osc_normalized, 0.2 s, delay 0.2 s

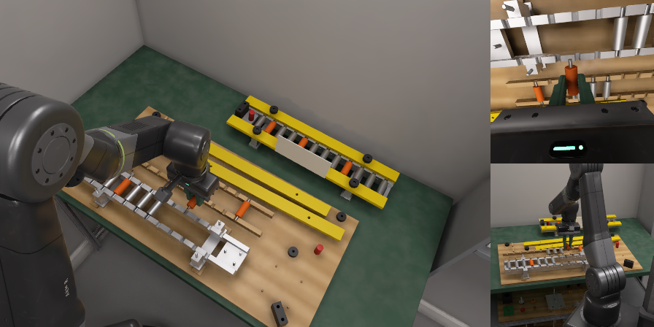R 387 -309 104, 0 -1 -100, 74 67 0, 18. Base. Camera -32 -258 905, 51 -21 -84, -28 -96 6

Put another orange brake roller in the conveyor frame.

[-0.011, 0.157, -0.050, 0.000, 0.000, 0.000, 1.00, 0.000, 0.000, 0.000]
